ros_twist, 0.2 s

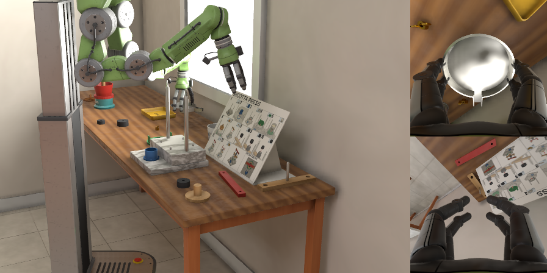R 564 -200 1134, 34 0 -94, 11 99 4, 29, tips 18 -23 146, 18 22 147, -18 22 146, -18 -23 147. L 343 610 860, 0 0 -100, 39 92 0, 120, tips 19 68 148, 18 -68 147, -18 -68 147, -18 67 147. Base. Camera 429 -2093 1540, 1 95 -30, 100 -1 0

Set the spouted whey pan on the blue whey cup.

right_twist: {linear: {x: 0.000, y: 0.000, z: 0.000}, angular: {x: 0.00, y: 0.00, z: 0.00}}
right_gripper: {position: 0.029}
right_thumb: {thumb_x: 0.000, thumb_y: 0.000, thumb_z: 0.000}
right_index: {index_x: 0.000, index_y: 0.000, index_z: 0.000}
right_middle: {middle_x: 0.000, middle_y: 0.000, middle_z: 0.000}
right_ring: {ring_x: 0.000, ring_y: 0.000, ring_z: 0.000}
left_twist: {linear: {x: 0.000, y: -0.001, z: 0.006}, angular: {x: 0.00, y: 0.00, z: 0.00}}
left_gripper: {position: 0.105}
left_thumb: {thumb_x: 0.000, thumb_y: 0.000, thumb_z: 0.000}
left_index: {index_x: 0.000, index_y: 0.000, index_z: 0.000}
left_middle: {middle_x: 0.005, middle_y: 0.005, middle_z: 0.002}
left_ring: {ring_x: 0.000, ring_y: 0.000, ring_z: 0.000}
cmd_vel: {linear: {x: 0.000, y: 0.000}, angular: {z: 0.00}}
